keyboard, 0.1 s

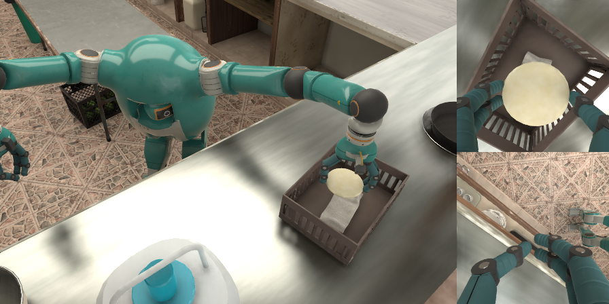R -565 676 583, 0 100 1, 19 -1 98, 3, tips 0 -10 145, 12 10 147, -12 9 147. L 304 659 542, 5 100 -5, -98 6 21, 88, tips 0 58 145, 12 -47 147, -12 -48 147. Camera 816, 0 71 70, 100 0 0

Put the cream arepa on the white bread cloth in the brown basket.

L> d10 f7 w10 e2 x15
